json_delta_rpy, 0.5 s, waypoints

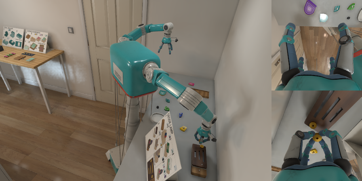R 224 -595 111, 0 1 -100, -63 77 1, 19, tips 0 -15 123, 17 0 123, 0 17 123, -15 0 123. L 423 175 438, 0 0 -100, 0 -100 0, 126, tips 0 73 123, 73 0 123, 0 -73 123, -73 0 123. Base. Camera -541 -1082 1058, 38 73 -57, 89 -45 2

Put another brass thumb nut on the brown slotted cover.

{"right": {"position": {"x": -74.3, "y": -101.2, "z": 10.5}, "rotation": {"roll": -0.2, "pitch": 0.2, "yaw": 7.1}, "grip": 0.03, "thumb": {"thumb_x": 0.0, "thumb_y": 5.8, "thumb_z": -2.6}, "index": {"index_x": -8.8, "index_y": 0.0, "index_z": -3.6}, "middle": {"middle_x": 0.0, "middle_y": -8.7, "middle_z": -4.4}, "ring": {"ring_x": 9.6, "ring_y": 0.0, "ring_z": -4.6}}, "left": {"position": {"x": -0.1, "y": 0.1, "z": 0.1}}}
